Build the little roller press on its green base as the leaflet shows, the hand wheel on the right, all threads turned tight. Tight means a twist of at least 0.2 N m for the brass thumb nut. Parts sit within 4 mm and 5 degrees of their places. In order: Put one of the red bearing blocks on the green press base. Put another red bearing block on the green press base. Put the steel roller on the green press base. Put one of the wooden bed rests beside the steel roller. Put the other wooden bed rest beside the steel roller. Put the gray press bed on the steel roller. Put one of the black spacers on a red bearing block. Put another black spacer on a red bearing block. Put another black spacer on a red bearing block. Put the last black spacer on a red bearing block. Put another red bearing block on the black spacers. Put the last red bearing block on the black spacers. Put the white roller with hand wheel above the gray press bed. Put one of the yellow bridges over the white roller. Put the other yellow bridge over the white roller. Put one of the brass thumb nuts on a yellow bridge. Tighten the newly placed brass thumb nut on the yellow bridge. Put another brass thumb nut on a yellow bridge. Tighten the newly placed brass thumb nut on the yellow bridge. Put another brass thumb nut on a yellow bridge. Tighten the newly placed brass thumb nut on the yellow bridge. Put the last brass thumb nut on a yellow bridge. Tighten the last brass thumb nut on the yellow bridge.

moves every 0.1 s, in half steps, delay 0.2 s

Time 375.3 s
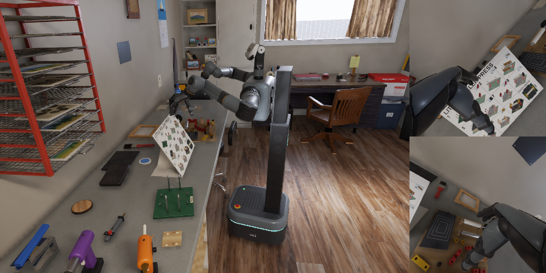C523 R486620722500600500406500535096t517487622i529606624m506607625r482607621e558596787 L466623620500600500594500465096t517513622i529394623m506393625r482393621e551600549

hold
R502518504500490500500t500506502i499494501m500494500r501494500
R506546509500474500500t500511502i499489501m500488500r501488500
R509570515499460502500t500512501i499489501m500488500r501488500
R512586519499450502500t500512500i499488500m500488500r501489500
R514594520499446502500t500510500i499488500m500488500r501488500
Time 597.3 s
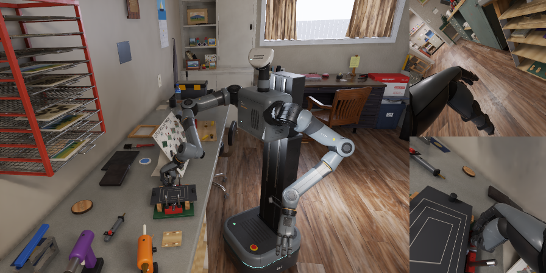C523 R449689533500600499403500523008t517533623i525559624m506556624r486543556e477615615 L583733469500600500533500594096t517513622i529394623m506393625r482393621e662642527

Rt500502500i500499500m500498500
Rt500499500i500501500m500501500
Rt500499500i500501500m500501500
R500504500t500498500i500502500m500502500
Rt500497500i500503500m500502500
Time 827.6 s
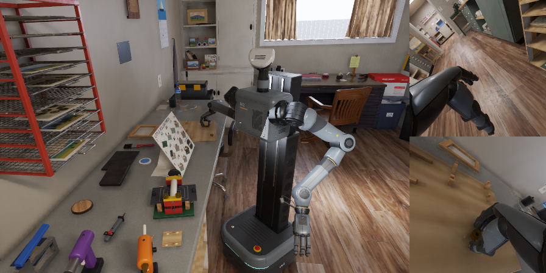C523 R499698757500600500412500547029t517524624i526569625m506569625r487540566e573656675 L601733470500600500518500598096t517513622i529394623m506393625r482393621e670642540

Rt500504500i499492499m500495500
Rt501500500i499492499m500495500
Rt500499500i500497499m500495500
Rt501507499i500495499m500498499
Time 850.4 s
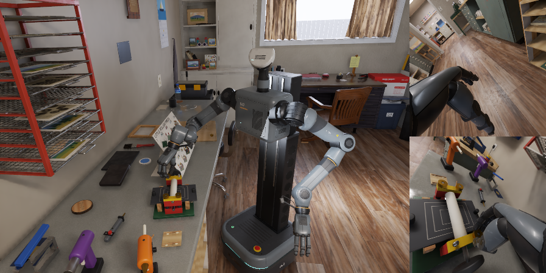C523 R451675533500600500427500431015t510532622i525561623m506568625r487542557e483649637 L601733469500600500518500598096t517513622i529394623m506393625r482393621e670642540

hold
hold
hold
R499500502500504500500
R499498502500524500500
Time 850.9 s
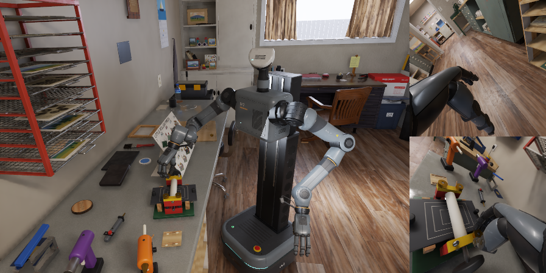C523 R451675533500600499430500428015t511532622i525561623m506567625r487542557e483649638 L601733469500600500518500598096t517513622i529394623m506393625r482393621e670642540

R499498502501544498500
R499498502501554498500 L502500501
R500500500500496500500 L500500500
R501500503
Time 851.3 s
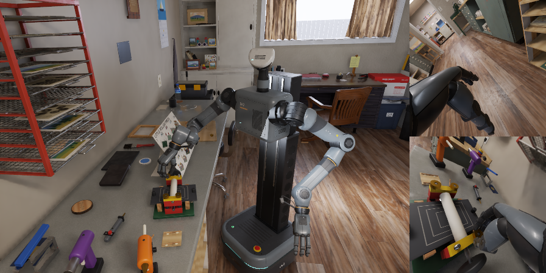C523 R451675533501600499417500445015t509533622i525561623m506568625r487542557e484652633 L601733469500600500518500598096t517513622i529394623m506393625r482393621e670642541

hold
hold
hold
R500498500500524500500
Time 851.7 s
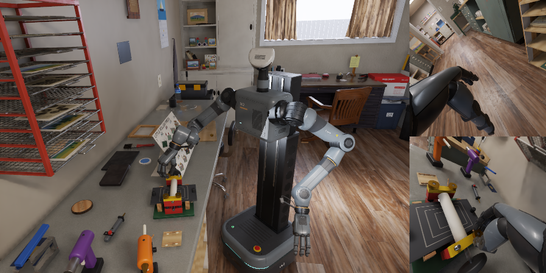C523 R451675533501600499421500439015t511533622i525561623m506568625r486542557e484651635 L600733469500600500518500598096t517513622i529394623m506393625r482393621e670642540

R500498500500546500500
R499498502500554500500
R499498502501552498500
R501500503500498500500
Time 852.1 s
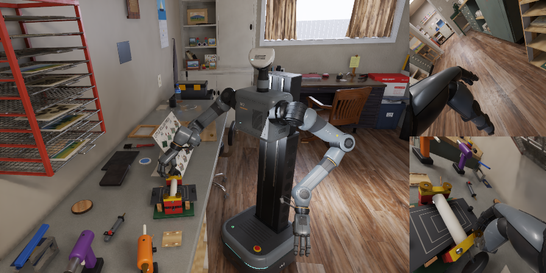C523 R451675532500600499409500458015t508533622i525560623m506569625r486542557e486653629 L601733469500600500518500598096t517513622i529394623m506393625r482393621e670642540

R500500504t508527488i499491497m500477491r500501500
hold
Rt503526489
hold
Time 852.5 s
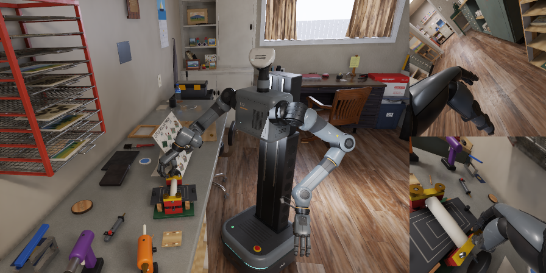C523 R451675532500600498408499461012t516536622i525559623m506569625r486543557e486653629 L601733469500600500518500598096t517513622i529394623m506393625r482393621e670642540

R499500502500500500500
Rt502526489
R501500503
hold
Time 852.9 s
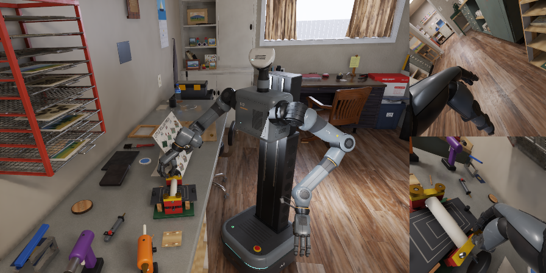C523 R451675532500600498408499462012t516535622i525558622m506569625r486543557e486653629 L601733469500600500518500598096t517513622i529394623m506393625r482393621e670642540

Rt501526489i500493498
Rt500514495i500496499m500488496
Rt501500500i500500499m500499500
Rt500499500i500501500m500501500
Rt500499500i500501500m500501500
Rt500498500i500502500m500501500
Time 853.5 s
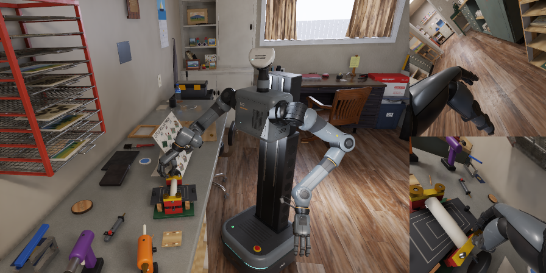C523 R451675532500600498407499462016t515533623i525560623m506571626r486543557e486654629 L601733469500600500518500598096t517513622i529394623m506393625r482393621e670642540

Rt500498500i500503500m500502500
Rt501491500i501509501m500504499r500498504
Ri501511501r500498506
Rt501493501i501512502m500501499r500498507
Ri500505501m500497500r500499505
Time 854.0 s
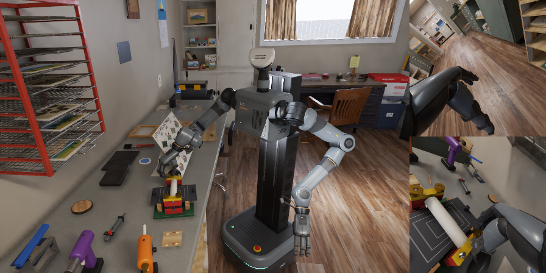C523 R451675532500600498407499462029t516526623i525568624m506575625r487541560e486653629 L601733469500600500518500598096t517513622i529394623m506393625r482393621e670642540

R497500501i500499501m500496500r500499504
R491500506503498499500i500497500
R490500508504476500500
R495500504502440501500
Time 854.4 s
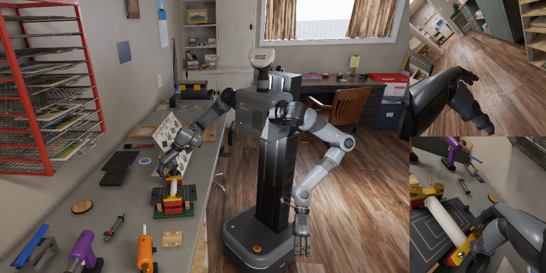C523 R450675533500600499408500461032t516523624i526571625m506571625r487540566e486653629 L601733469500600500518500598096t517513622i529394623m506393625r482393621e670642540

R501500503500414500500
R501500503500406500500
R501500503498406499500
R499500502498406499500
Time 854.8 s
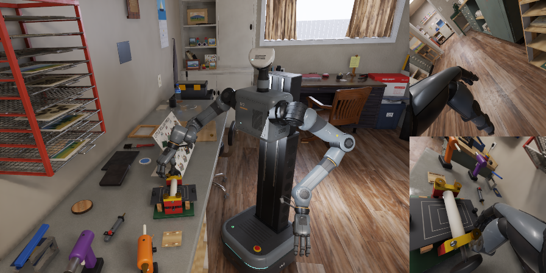C523 R449675534500600501443501418032t516523624i526571625m506571625r487540566e482648639 L601733470500600500518500598096t517513622i529394623m506393625r482393621e670642540

R499498502498428499500
R500498500498466499500
hold
hold
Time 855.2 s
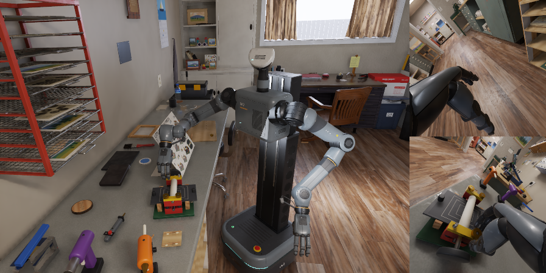C523 R449675534500600500490500400032t516523624i526571625m506571625r487540566e478641642 L600733469500600500518500598096t517513622i529394623m506393625r482393621e670642540

hold
hold
Rt500503500i500497500m500496500
Rt500505500i499494500m500494500
R500500500500502500500t500505500m500494500
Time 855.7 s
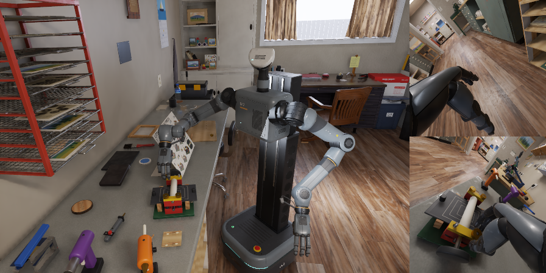C523 R450675534500600500490500400030t516523624i526570625m506570625r487540566e478641641 L601733469500600500518500598096t517513622i529394623m506393625r482393621e670642540

Rt500505500i499494500m500494500
R499500502500502500500t500505500i500499500m500499500
Rt500501499i500498499m500498499
R499500502500504500500t502512497i499493498m500493497r500500499
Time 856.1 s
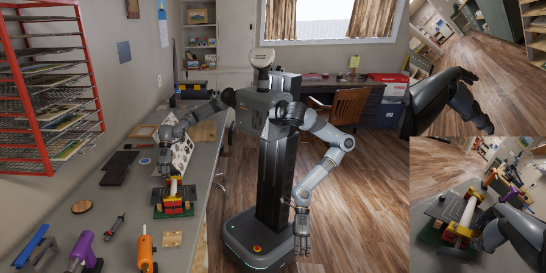C523 R450675533500600500489500401021t516528624i525566625m506565626r487540566e478641641 L601733469500600500518500598096t517513622i529394623m506393625r482393621e670642540

R500500500500508500500t503523492i499486496m500486494r500500497
R500500500500524500500t504531487i499482494m500483492
R500498500500544500500r500500497
R500498500500554500500i499483494m500484493r500500497
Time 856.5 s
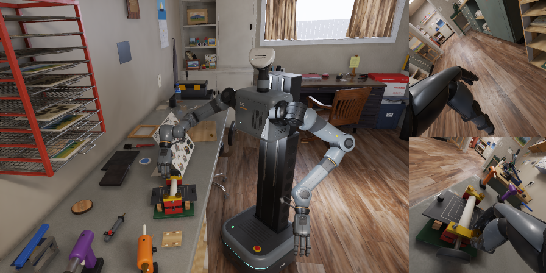C523 R450676533500600500476500403017t514531623i525564625m506564625r487540563e479642642 L601733469500600500518500598096t517513622i529394623m506393625r482393621e670642540

R500498500500554500500
R499498502500554500500t510530488r500500497
R497498501500554500500
R496498502502542501500t512531487i499486495m500481491r500501497
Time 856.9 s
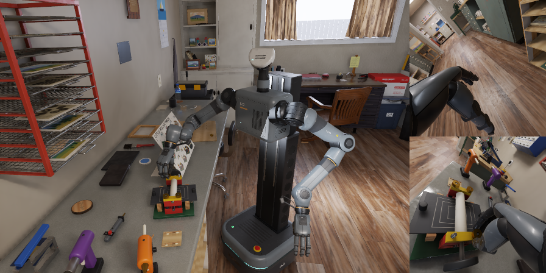C523 R450676533501600500443500418016t511530623i525562624m506565625r487540561e482647640 L601733469500600500518500598096t517513622i529394623m506393625r482393621e670642540

R495498504502528501500
R494498506500520500500i499489496m500480491
R499500502500496500500r500501499 B500500500
hold
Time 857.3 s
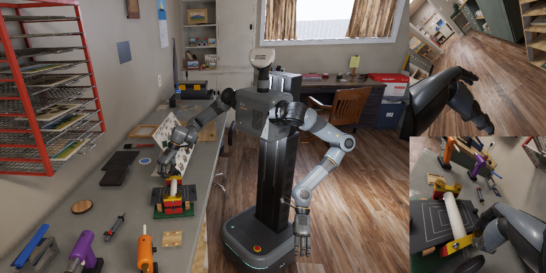C523 R450676532500600499426500432015t514531623i525560624m506566625r487541558e483650636 L601733469500600500518500598096t517513622i529394623m506393625r482393621e670642540

hold
Rr500501499
hold
R498500503t507523491i499492497m500484493
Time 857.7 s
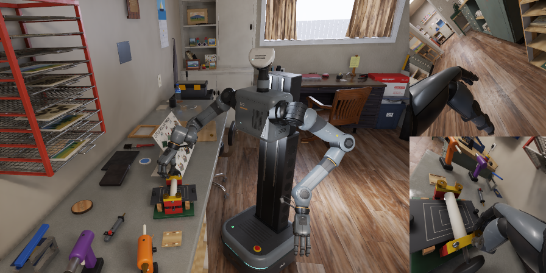C523 R450676533500600500429500429015t514531623i525560624m506566625r486542557e483650637 L601733469500600500518500598096t517513622i529394623m506393625r482393621e670642540

R498500503500502500500t503508498i500497499m500494498
Rt500499500i500501500m500501500r500499501
Rt500499500
Rt500499500i500502500m500501500
Rt500498500i500502500m500502500
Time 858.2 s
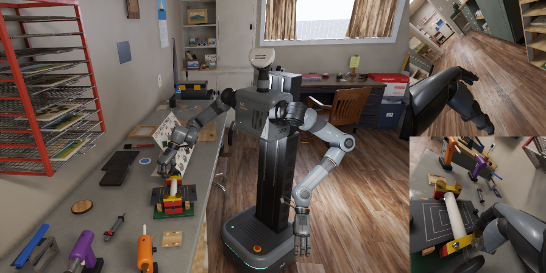C523 R450675533500600499429499430020t514528623i525562624m506568626r487542557e483650637 L601733469500600500518500598096t517513622i529394623m506393625r482393621e670642540

Rt501494500i501506500m500505499r500500501
Rt502490500i501512500m500508499r500499505
R499494502t502493500i501512500m500505499r500498506
R500468504t502496500i501506500m500501499r500499506
R502438513m500499500r500500505
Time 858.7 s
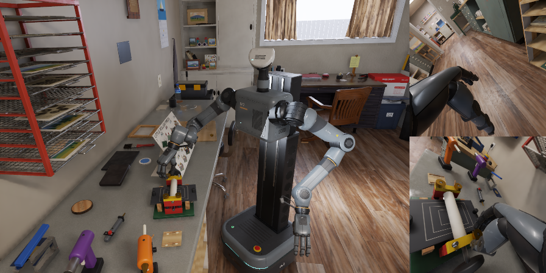C523 R450675533500600500429500430035t515521623i526571624m506574625r487541560e483650637 L601733469500600500518500598096t517513622i529394623m506393625r482393621e670642540

R500416535501500498500
R498406557499502497500
R496404575499504497500
R495408586500504496500
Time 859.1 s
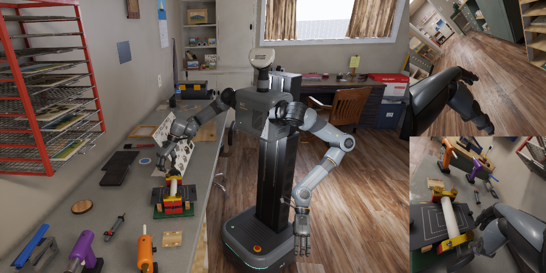C523 R450661538501600499429500430038t516519623i526574624m506574625r487540566e480645641 L601733469500600500518500598096t517513622i529394623m506393625r482393621e670642540

R494412595500504496500
R495418600499504495500
R494424606500504493500
R493430611501504494500
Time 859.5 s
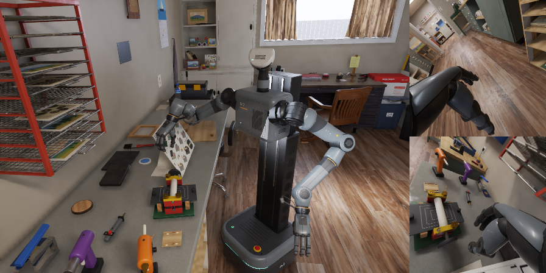C523 R449641557503600498426500432038t517519623i526574624m506574625r487540566e481640653 L601733469500600500518500598096t517513622i529394623m506393625r482393621e670642540

R494438613501504494500e524480564
R494446618500504493500e533462584
R496452622500506493500e544458590
R498458626e556460588
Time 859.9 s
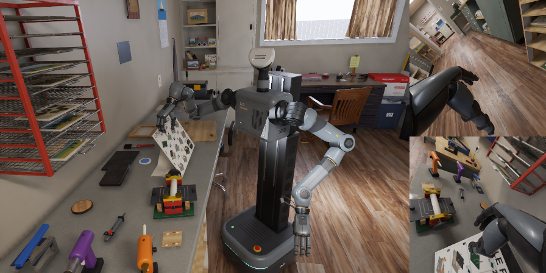C523 R449626582507600497425503434038t517519623i526574624m506574625r487540566e487635669 L601733469500600500518500598096t517513622i529394623m506393625r482393621e670642540

R503466626500504496500e568468584
R506474628500506496500e570484566
R508484629502506497500e577492559
R512494629502504497500e587490558
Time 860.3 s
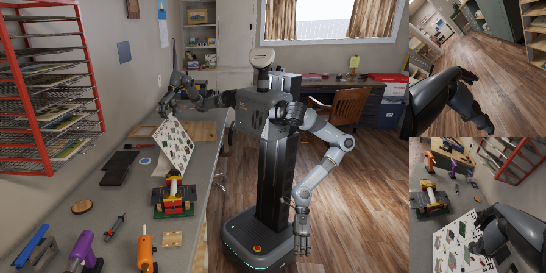C523 R450618609509599495422504437038t517519623i526574624m506574625r487540566e501630686 L601733469500600500518500598096t517513622i529394623m506393625r482393621e670642540

R518504628502506497500e592498549
R522514628501506498500e599500542
R529526625503506499500e607502535
R534534621503506499500e605518520
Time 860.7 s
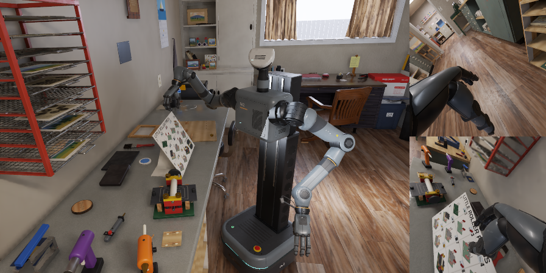C523 R454617637511599495420506440038t517519623i526574624m506574625r487540566e522630696 L601733469500600500518500598096t517513622i529394623m506393625r482393621e670642540

R541544617503506499500e609518510
R546552613503506502500e610520500
R550558606505508503500e599534483
R555564597503508502500e593542470
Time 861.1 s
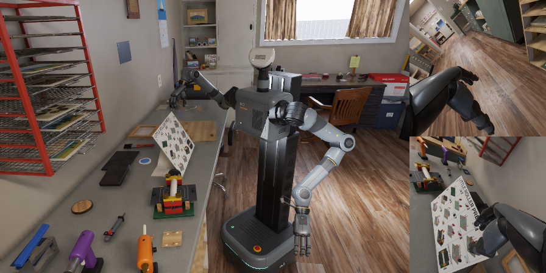C523 R462626662510599496418506444038t517519623i526574624m506574625r487540566e546634698 L601733469500600500518500598096t517513622i529394623m506393625r482393621e670642540

R561572589502506504500
R565576582502506504500
R570578573503508502500
R571582567505508503500
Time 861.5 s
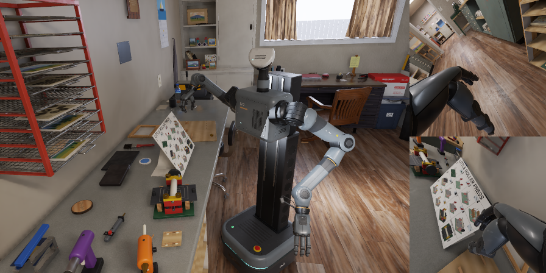C523 R475641683506600497415504448038t517519623i526574624m506574625r487540566e566644689 L601733469500600500518500598096t517513622i529394623m506393625r482393621e670642540

R573584561504506505500
R576586556502506504500
R580588549502508504500
R579586544503508502500
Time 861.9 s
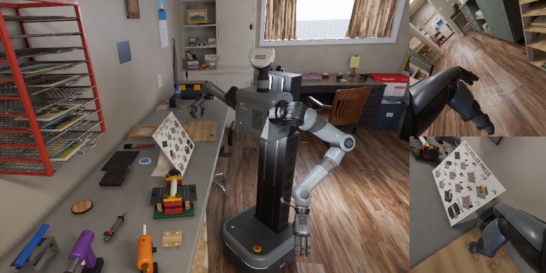C523 R493661699502600499411501454038t517519623i526574624m506574625r487540566e582650674 L601733469500600500518500598096t517513622i529394623m506393625r482393621e670642540

R571580534502504501500
R560570525502504501500e545484462
R546560516e548462483
R533546511e540460496
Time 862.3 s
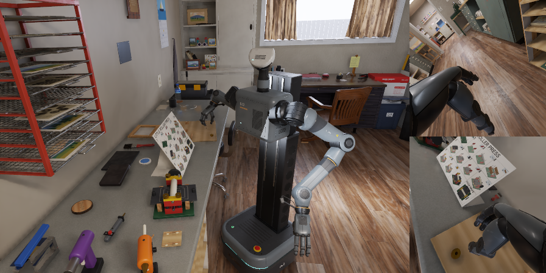C523 R509679707500600500409500458038t517519623i526574624m506574625r487540566e592651661 L601733469500600500518500598096t517513622i529394623m506393625r482393621e670642540

R517526506e522476499
R506508501
hold
hold
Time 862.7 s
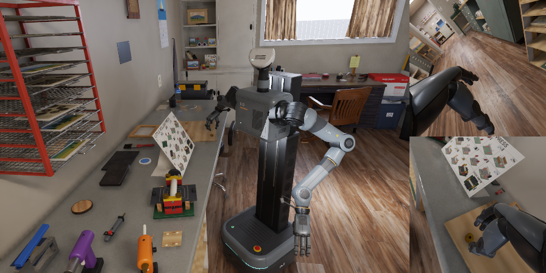C523 R513686708500600500409500458038t517519623i526574624m506574625r487540566e598645660 L601733469500600500518500598096t517513622i529394623m506393625r482393621e670642540

hold
hold
R498498499
hold
R500498500
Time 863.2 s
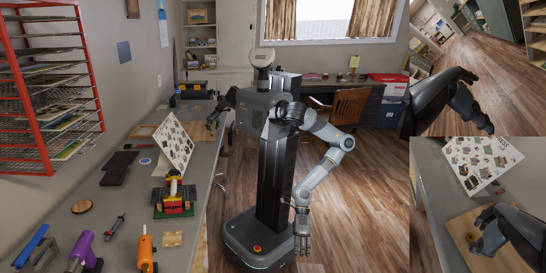C523 R513685708500600500409500458038t517519623i526574624m506574625r487540566e598645660 L601733469500600500518500598096t517513622i529394623m506393625r482393621e670642540

hold
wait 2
R490518501500488500500
R480538502500478500500e471522517
R483546501500476500500e464534509
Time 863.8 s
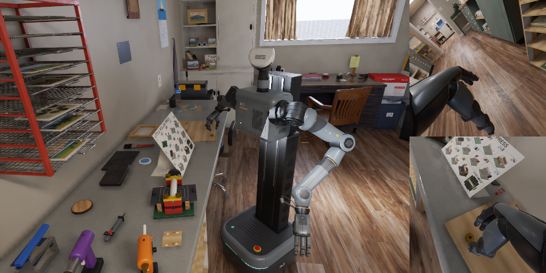C523 R513687708500600501411500455038t517519623i526574624m506574625r487540566e597645662 L601733469500600500518500598096t517513622i529394623m506393625r482393621e670642540

R493544500500480500500e475526503
R501536498500488500500e487514499
R503528499
R500516500
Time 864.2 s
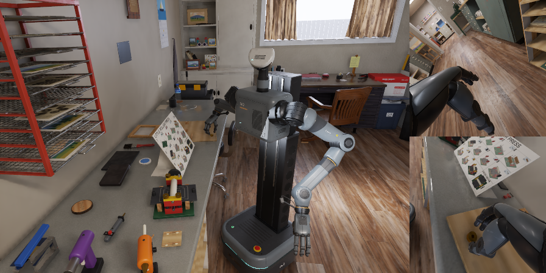C523 R510695709500600500418500443038t517519623i526574624m506574625r487540566e591651663 L601733470500600500518500598096t517513622i529394623m506393625r482393621e670642540

hold
hold
hold
Rt500504500i500496500m500495500
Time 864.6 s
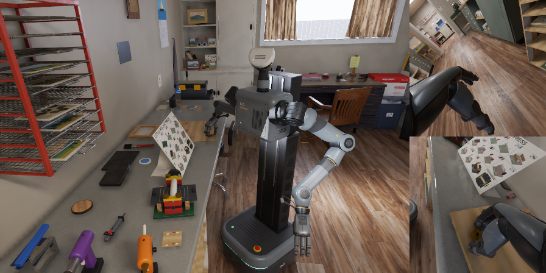C523 R511698708500600500418500442038t517519623i526574624m506574625r487540566e590651663 L601733469500600500518500598096t517513622i529394623m506393625r482393621e670642540

R500500500500502500500
Rt500504501m500495500
Rt500503501i500497501m500495500
R500500500500498500500t500504500i500497500m500495500
Rt500506500i500496500m500495500
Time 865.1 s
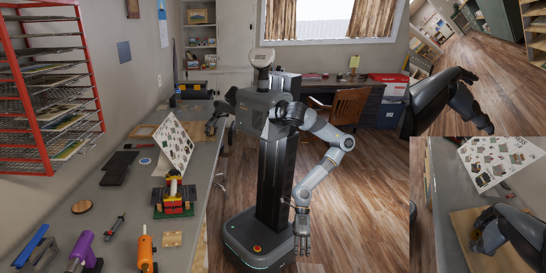C523 R511698708500600500418500443029t517523624i526570625m506567625r487540566e591651662 L601733469500600500518500598096t517513622i529394623m506393625r482393621e670642540

Rt500506500i500495500m500495500
Rt500506500m500495500
Rt500504499i500496500m500499499
Rt500502499i500495500m500500499
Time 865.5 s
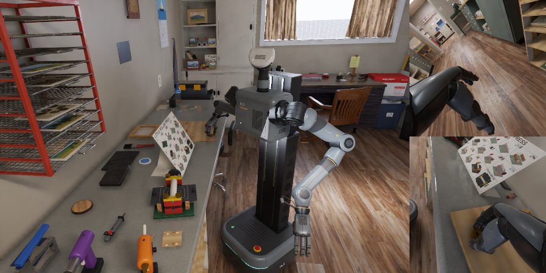C523 R511698709500600500418500442021t517526624i525565625m506563625r487540566e591651663 L601733469500600500518500598096t517513622i529394623m506393625r482393621e670642540

Rt500504499i500499500m500498499
Rt501515496i500495498m500493498r500500499
R500492500t502525493i499491497m500489496r500500497
R500482500
